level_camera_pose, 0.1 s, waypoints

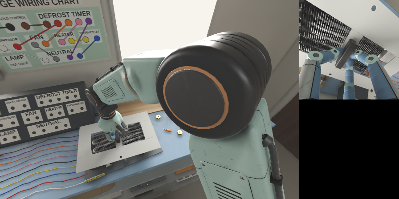R -155 529 322, -1 100 0, -95 -1 -31, 7, tips 0 -22 146, 4 4 145, -5 4 145. Base. Camera 633, 0 69 72, 100 0 0
R461632330499600500405499469007t500500500i500500500m500500500 B500500500

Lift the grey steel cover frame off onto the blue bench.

R445631325499600500400499506038t500533479i464478460m534479462 B500501500
